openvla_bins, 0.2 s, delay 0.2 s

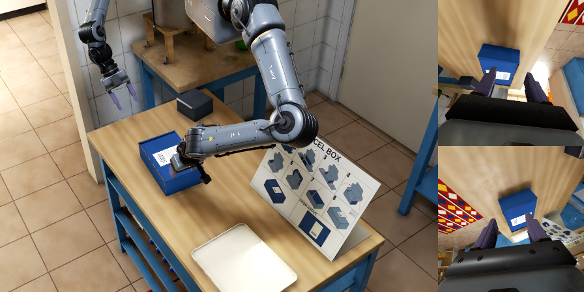R -350 -166 1852, 43 85 29, 85 -50 19, 60. L -121 78 1584, -24 37 90, -88 32 -37, 60. Base. Camera 1282, 0 -76 -65

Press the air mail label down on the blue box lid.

done
